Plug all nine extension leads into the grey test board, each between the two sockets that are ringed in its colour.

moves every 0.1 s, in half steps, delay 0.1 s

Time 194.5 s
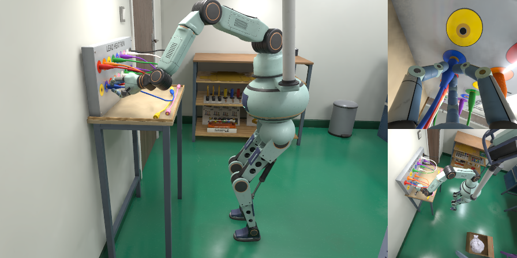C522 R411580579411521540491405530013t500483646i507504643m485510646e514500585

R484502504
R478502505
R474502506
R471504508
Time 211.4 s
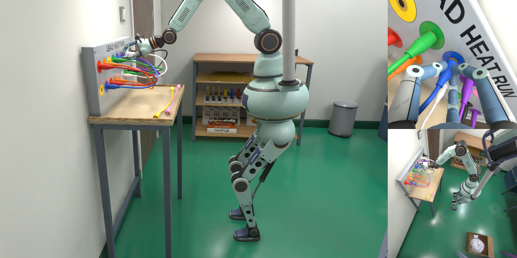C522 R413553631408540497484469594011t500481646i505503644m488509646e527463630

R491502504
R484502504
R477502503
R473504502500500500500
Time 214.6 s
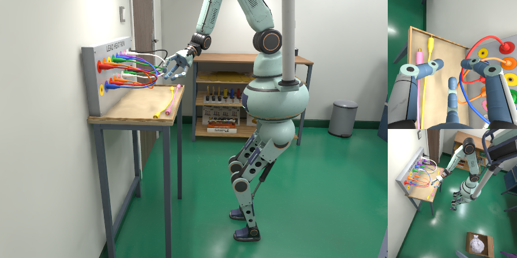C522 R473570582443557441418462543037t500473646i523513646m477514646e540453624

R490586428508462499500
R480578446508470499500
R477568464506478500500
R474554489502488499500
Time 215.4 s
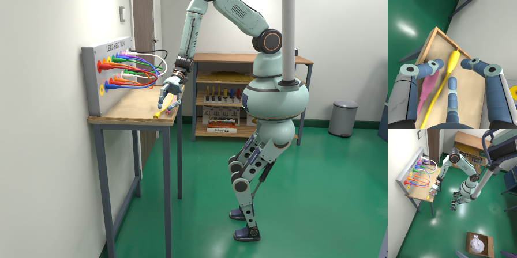C522 R468598566465562430408462511037t500473646i523513646m477514646e516476617

hold
hold
hold
R485504484
R470510469502500499500
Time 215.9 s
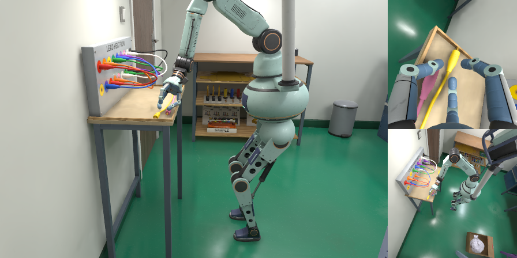C522 R468598567465562430408461511037t500473646i523513646m477514646e516476617

R466514464
R467514466
R478518477
R489520489
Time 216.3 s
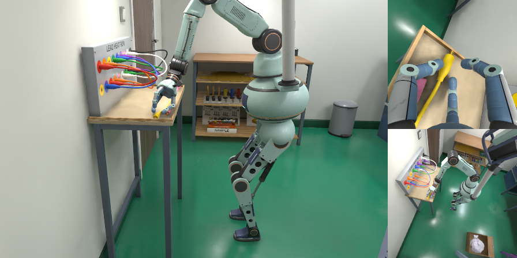C522 R461601559466563430408462511037t500473646i523513646m477514646e514480612

R496522495500502500500
R499520498
R500512500
Rm499499501
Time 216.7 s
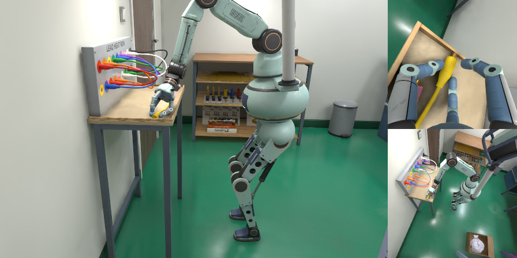C522 R460605558465563430408462512036t500475646i523513646m478514646e512484611

R498508501503500501500t500497502
Rm498498501
Rt500496502m498498501
Rt500503501i495497500m503495500
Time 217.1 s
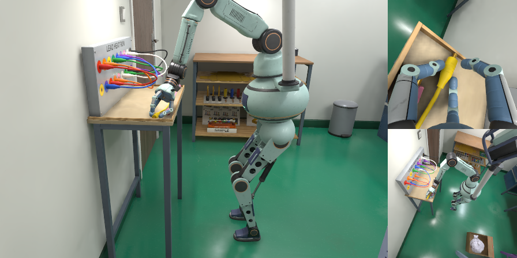C522 R460605558465563430408462511035t500476646i523513646m478515647e512484611

R496510502t500501500i498499499m502497499
R496512502t500507498i490494496m509493496
R498512501t500511496i484490492m516489492
Rt500512495i483490491m517488491
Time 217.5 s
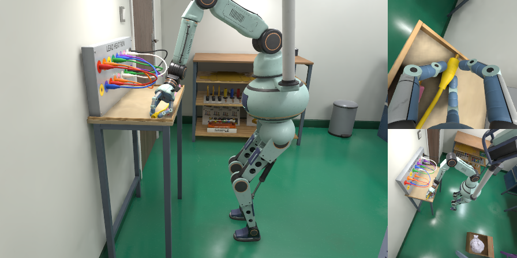C522 R460606558465563431408462511023t500481644i517510644m483512645e512485611

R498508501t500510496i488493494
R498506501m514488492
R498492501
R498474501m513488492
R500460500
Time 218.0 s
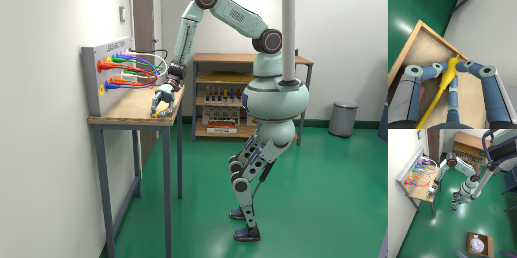C522 R460606558465563431408462512019t500482644i514508643m485511645e512484611

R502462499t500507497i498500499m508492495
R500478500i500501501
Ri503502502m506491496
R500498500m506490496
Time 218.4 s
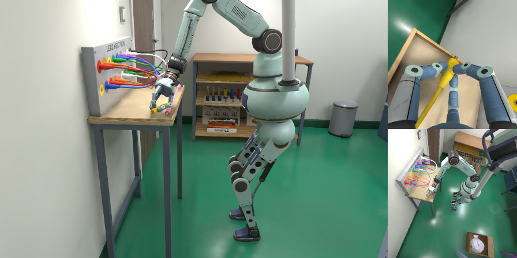C522 R459598558465563431408461511015t500482645i509505641m486511645e515479612

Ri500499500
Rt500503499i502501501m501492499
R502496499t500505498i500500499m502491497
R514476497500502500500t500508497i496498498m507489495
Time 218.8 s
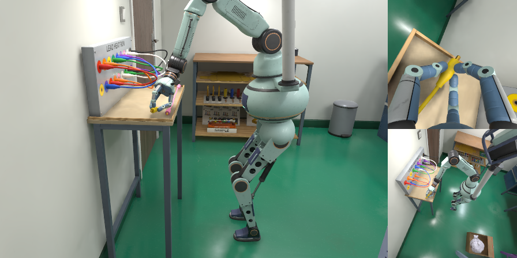C522 R460598558465563431408461511017t500482645i510506643m485511645e516478612

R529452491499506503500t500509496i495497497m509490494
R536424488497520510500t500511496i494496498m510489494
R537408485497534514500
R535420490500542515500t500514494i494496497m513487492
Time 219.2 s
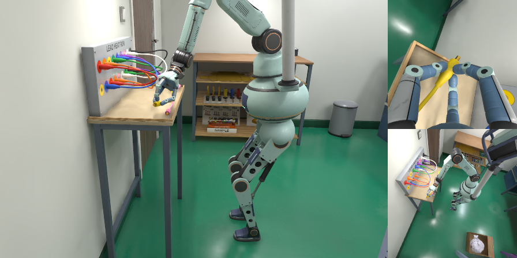C522 R464588556458561433411458518015t500482645i508504641m485510645e523469611

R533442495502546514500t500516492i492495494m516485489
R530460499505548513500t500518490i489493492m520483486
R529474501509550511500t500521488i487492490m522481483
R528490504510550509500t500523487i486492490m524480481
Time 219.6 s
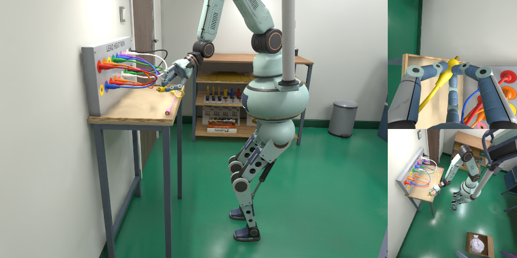C522 R471573555432556452427449545012t500482645i506503640m485510645e539457605

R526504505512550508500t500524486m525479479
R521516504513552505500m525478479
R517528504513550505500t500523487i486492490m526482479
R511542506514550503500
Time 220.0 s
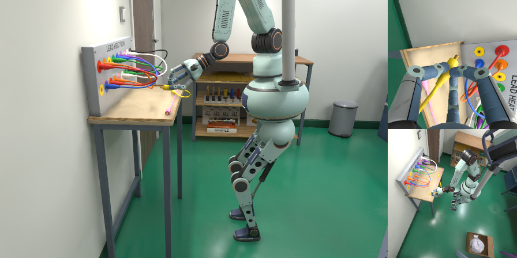C522 R476573557417554485450440563006t500485644i501501636m487510645e545458593

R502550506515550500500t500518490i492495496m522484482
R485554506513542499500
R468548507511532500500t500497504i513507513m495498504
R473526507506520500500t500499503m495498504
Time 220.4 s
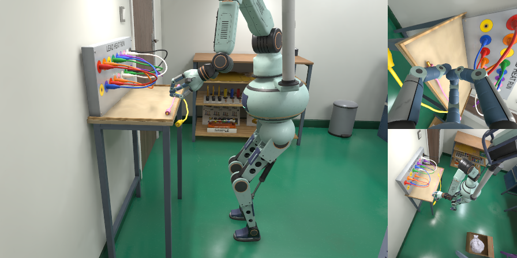C522 R477583559417553520474433569001t500489643i496497633m495508642e543469578

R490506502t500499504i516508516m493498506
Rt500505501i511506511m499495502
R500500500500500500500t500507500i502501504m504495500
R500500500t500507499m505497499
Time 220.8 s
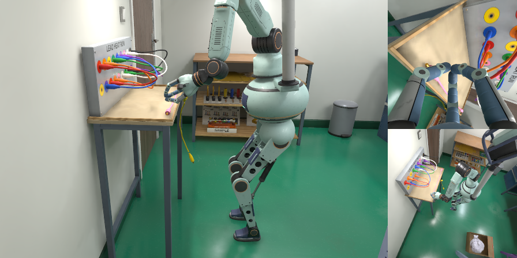C522 R473586560420552528480431569003t500489647i506503646m491506647e540474575

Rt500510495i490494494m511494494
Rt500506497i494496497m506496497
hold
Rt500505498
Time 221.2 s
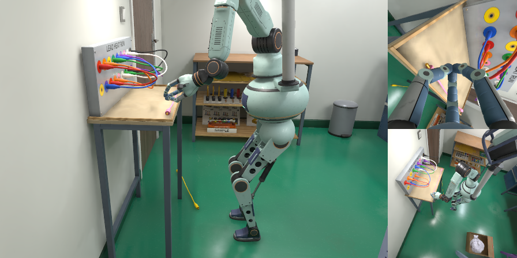C522 R473586560420552529480431569000t500493647i506504647m493504647e540474575

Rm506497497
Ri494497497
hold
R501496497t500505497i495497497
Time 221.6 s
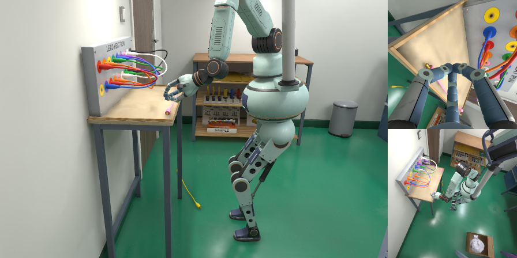C522 R473586560420552529480431569000t500493648i506504647m493504647e540474575

R508474482t500499498i500500498m500500498
R515450464499502503500t500488499i510506499m491505499
R521432450t500482499i516509499m485508499
R523422445t500483500i516509500m486508500
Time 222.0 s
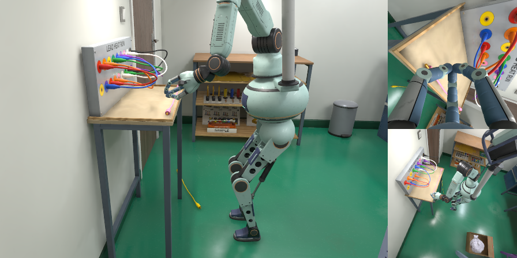C522 R475580556419552529480431570003t500490646i507505646m492505646e543471575

R522430452501500497500t500490500
R516446465501498497500t500497500i505502500
R508472482
R501490493
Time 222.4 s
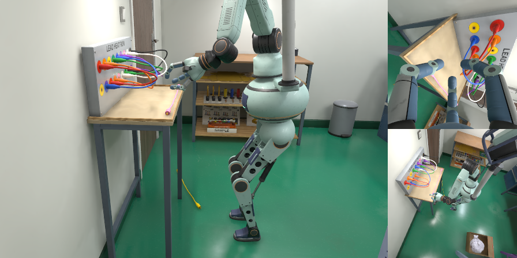C522 R479566546420552529480431569036t500474646i522513646m478512646e551464577

hold
hold
R501506528489514505500m501500500
R501512556478530509500t500504499i495497498m506497498
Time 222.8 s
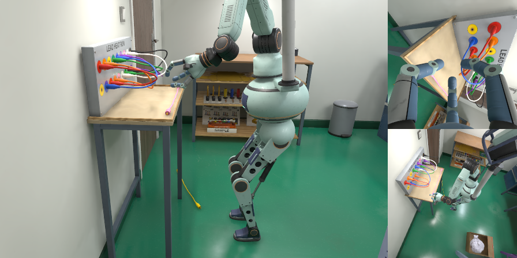C522 R479564545420552528479431569036t500474646i523513646m478513646e552463577

R500516575473542513500t500501500i500501500m501500500
R500518584470548517500t500506498i493496498m507496497
R498520590467548520500t500499501i501501501m498501501
R498520590468550522500
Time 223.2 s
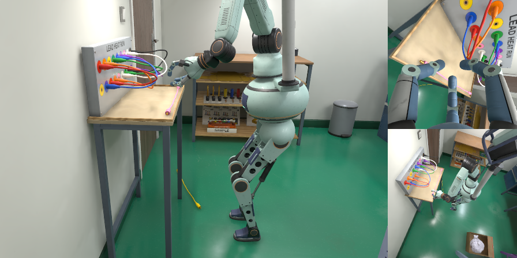C522 R480568561425552541508446584030t500476646i520512645m481511646e549463580

R498518590470550523500m496502502
R498520590471550525500i502501501
R498520591470550527500
R499520593470550527500
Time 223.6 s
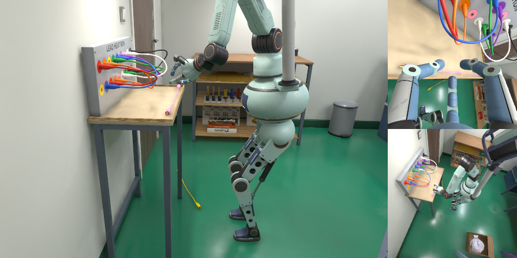C522 R480572581434550555547471583033t500475647i521512646m479512647e544464583

R498520591473548528500
R499520593475548529500
R496520592475548529500
R497520594474550532500
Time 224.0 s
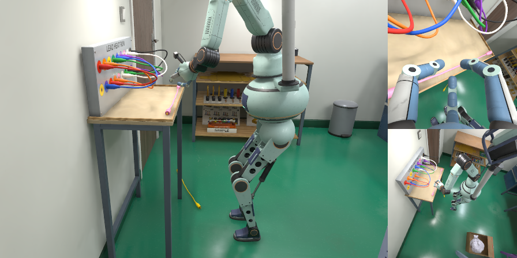C522 R480576602445550567578501563034t500475647i522513647m479512647e537466589

R498520596474550532500
R497520594477548533500
R497520594479546532500
R497520594479546532500
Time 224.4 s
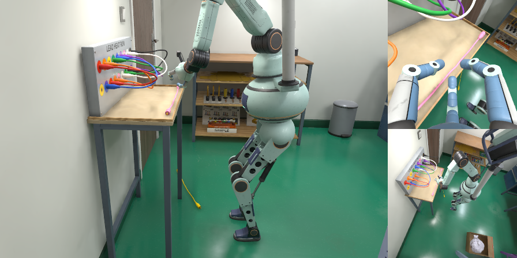C522 R480581623460552575591531527034t500475647i522513647m479512647e530467597

R496520597479548534500
R496520597480548536500
R498520596480548536500
R499520598482548535500
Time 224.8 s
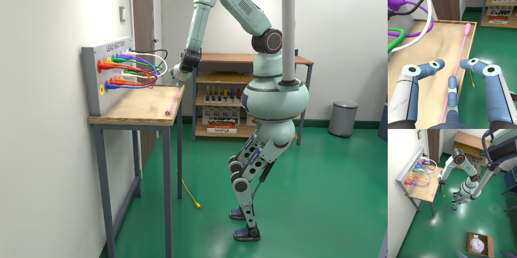C522 R479585644474556579583555489034t500475647i522513647m479512647e524469608

R499520598484548535500
R499520598484548535500
R497520598485548536500
R498520596486548536500
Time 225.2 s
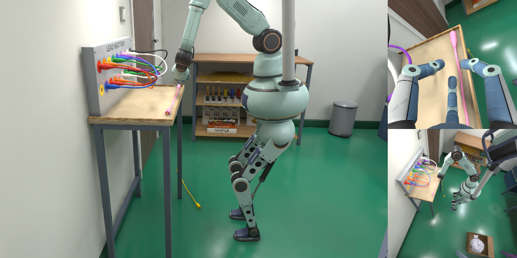C522 R480590666487561578554570454034t500475647i522513647m479512647e520471622

R498520596486550536500
R498518591488546535500
R500514574492538527500
R501510551495526519500
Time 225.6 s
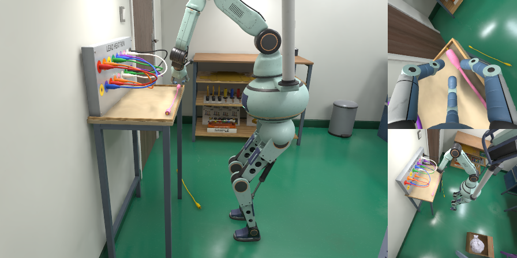C522 R480595687499567575513574434034t500475647i522513647m479512647e517474635

R499504524499514509500
hold
R499500498500500500500
hold
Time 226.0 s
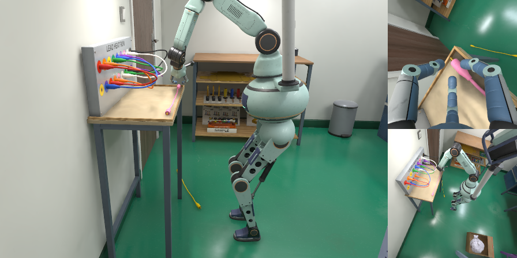C522 R480596694503568573498573432034t500475647i522513647m479512647e517475640

R501502502
R494514507
R487526512
R487532512
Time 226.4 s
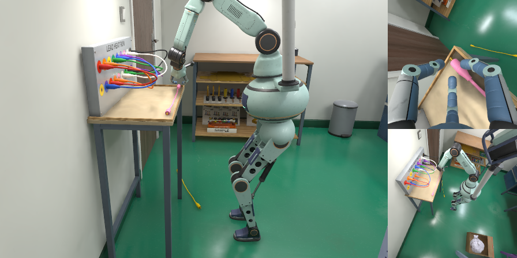C522 R479597695502568573498573432034t500475647i522513647m479512647e516476640

R490528506
R486516503
R477506501
R472502501
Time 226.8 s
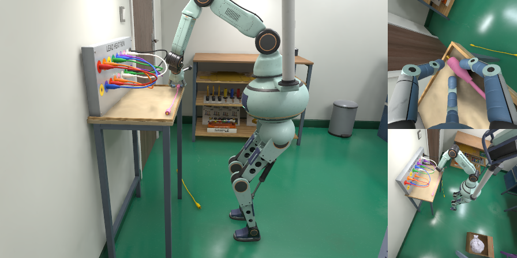C522 R476603696503568573498573432033t500475647i522511646m479512647e513482641

R474500500501498502500
R489500500i499502500
R503502501i499502500
R506506500
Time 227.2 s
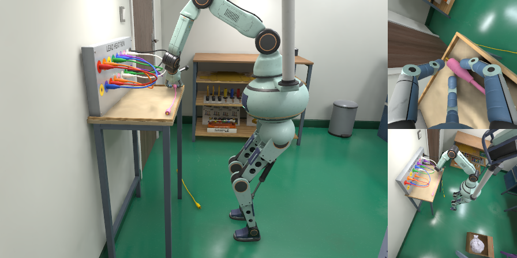C522 R472603697502568573498573432034t500475647i522512647m479512647e512483641

R502512499
R500514500i500499500
R500512500
hold
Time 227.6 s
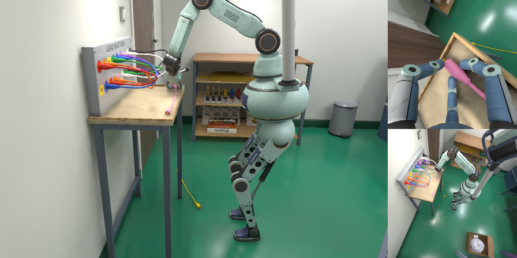C522 R473605696502568573498573432032t500475647i521511646m479511646e511484641

Ri501503501m499503501
Ri501505502m499504501
Rm499505501
Rt500506500i497502502m504501501
R499508503i496501501
R499512503t500506500i495500501m505500501
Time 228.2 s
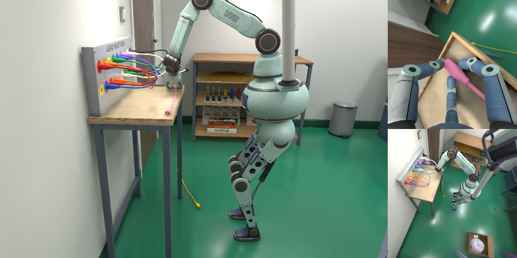C522 R473605696502568573498573432030t500476647i520509646m479510646e511485641

R501512502t500506499i494500500m505500500
R501512502t500501499i499504500m505500500
Rt500503499i497503500m502502500
R500512504t500508497i491500497m508500497
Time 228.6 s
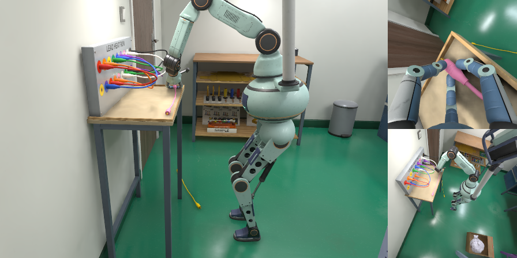C522 R473606696501568574498574432022t500480647i518505646m483506646e510485641

Rt500509497m507500498
R502508504
R501488502i492501498
R500466500i491500497m508499497
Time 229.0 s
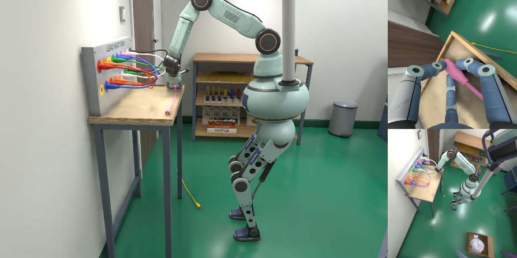C522 R473606696501568574498574432021t500480647i517506646m483506646e510486641

R500448496t500506497i490496496m510496495
R501448491t500505498i489494495m512495494
R501468493t500506497i488493494m513494493
R501490497t500507497i487493493m514494493
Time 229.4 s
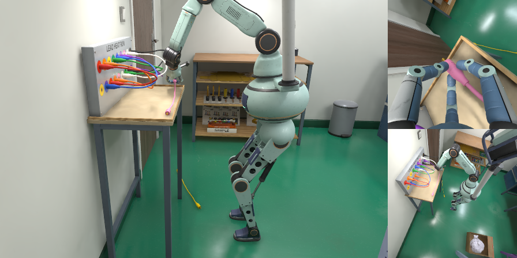C522 R473596695501568573498573432019t500484646i516507646m484507646e515478640

Ri486493492m514493492
Rt500508496i485493492m515493492
Rt500509496i484493492m517493491
Rt500510495i483492491m518493490
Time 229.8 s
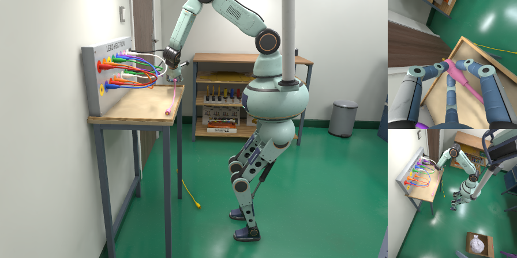C522 R473595695501568573498573432018t500484646i516506646m484506646e515477640

Rt500511495i482492490m519492489
R504486500i481491490m520492489
R514456503t500512494i480491488m521491488
R523426499502492499500t500512494i479490487m522490487
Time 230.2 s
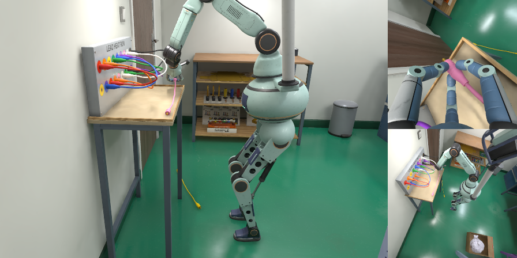C522 R473593695501568573498573432017t500485645i516506646m484507646e516476640

R526410489507476497500t500513494i478490487
R521406478512462497500t500513493i477489486m524489485
R511412469514456498500t500514493i476489485m525489484
R498418464514452498500
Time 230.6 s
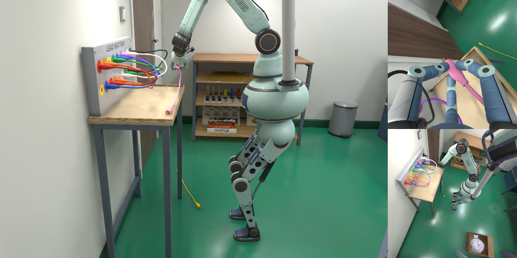C522 R478573692486563576513577438017t500485645i516506645m484507646e529461637

R485422458513452499500t500515492i474488483m527488482
R476426456513452499500
R466434453511452500500t500516491i473487481m529487480
R457442453510450498500t500517491i472486481
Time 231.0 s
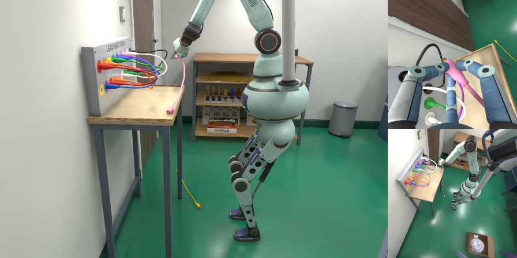C522 R473556682459556572533583455016t500485645i515506645m484507646e545450632

R447452455508450499500t500518490i471486480m530486478
R436462455508450499500i471486479m531486477
R426474457508450499500t500519489i470485478m532486476
R415488461506450498500i469485477m533486475
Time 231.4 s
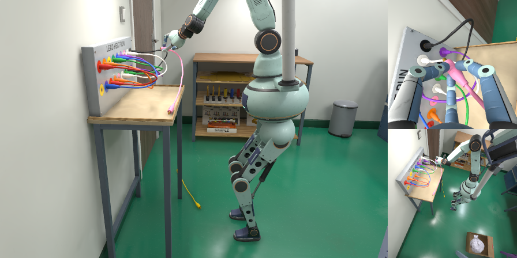C522 R462547673438553558547584473016t500486645i515506645m484506646e554445631

R407502467505450496500
R399516474507450495500
R393532485507452495500
R396538493504462494500
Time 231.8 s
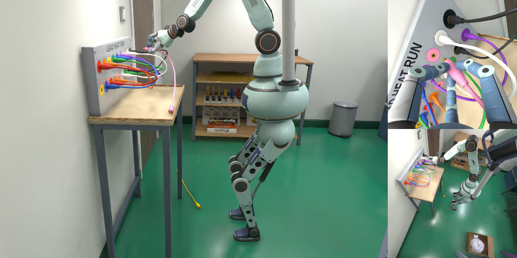C522 R439548664421553531555583500016t500486645i515506645m484506645e547449633

R411538499503478497500
R438528501
R470514501500498500500
hold
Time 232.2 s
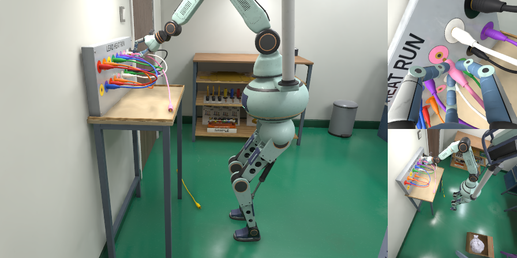C522 R422555664419554521557582510016t500486645i515506645m484506645e534458637

Ri468485477m534486475
hold
hold
hold
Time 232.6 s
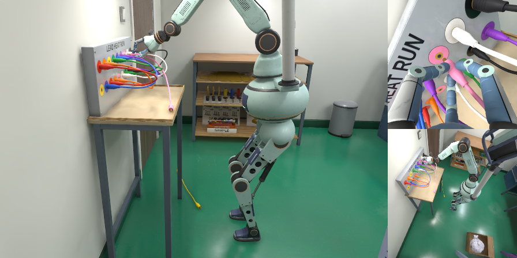C522 R422555664419554521557582510016t500486645i515506645m484506645e533458638

hold
Rt500518490m535487474
hold
hold
R485498495499500498500
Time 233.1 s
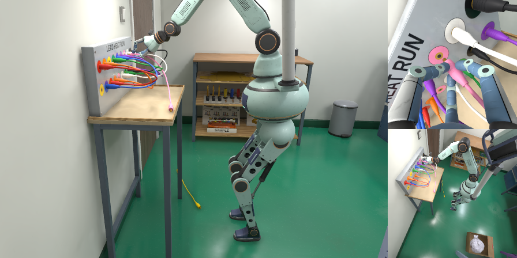C522 R422555664419554521557582510016t500486645i515506645m485507645e533459638

R474494493500498494500
R479496496
R487498499
R491502499i468486476
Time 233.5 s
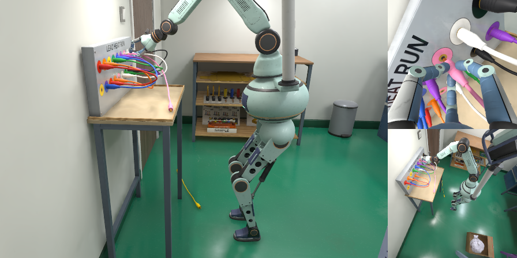C522 R418554663420556520559580510016t500486645i515506645m485507645e531460637

R490504497
R488504498
R487502501
R490500502
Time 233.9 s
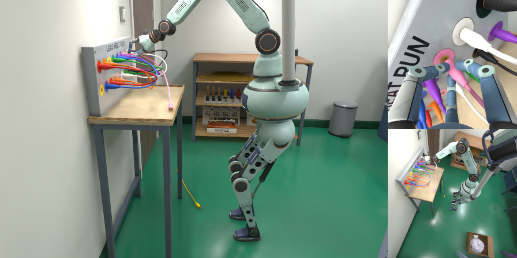C522 R416555663420556520559580510015t500486645i515506645m485507645e530461637

R487500501
Rt500517491i467486476
hold
hold
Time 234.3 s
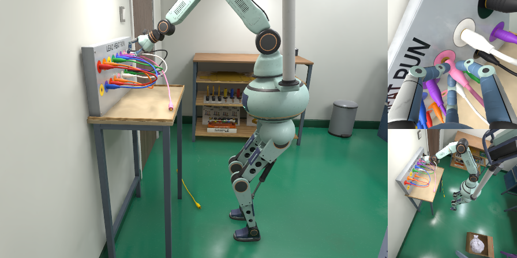C522 R415555663420556520559580510015t500487645i515506645m485508646e529462638

hold
hold
R489500500
R484500502t500516492m534486474
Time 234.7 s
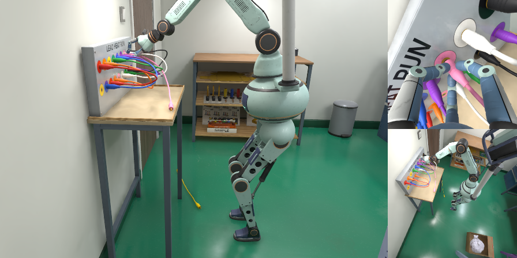C522 R414555663420556520559580510015t500487645i515507645m485508646e529462638

R479502502
R475502502
R473504502t500519488i469483478m530482478
R473504502
